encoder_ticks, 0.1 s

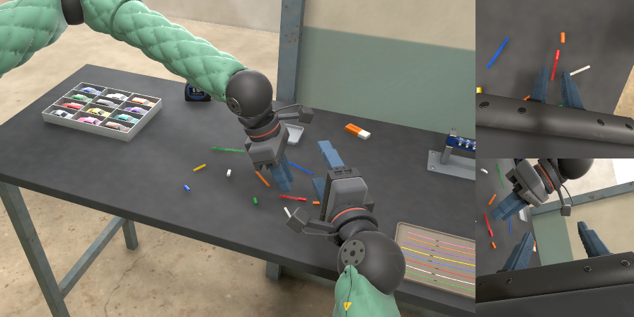R joints 53 40 -48 109 -66 31 -133, 790 -11 170, 24 97 1, 0 -1 100, 70. L joints 102 44 -104 111 84 -61 -150, 792 103 45, 30 -25 -92, -64 -77 0, 21. Torso joints 487. Camera 415 -502 662, 32 72 -62, 91 -41 0
2648,2504,1506,3292,1302,2398,539,70,3206,2544,865,3306,3006,1356,338,21,487

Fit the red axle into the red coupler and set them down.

2648,2504,1506,3292,1302,2398,539,70,3237,2551,881,3310,3044,1328,326,39,487
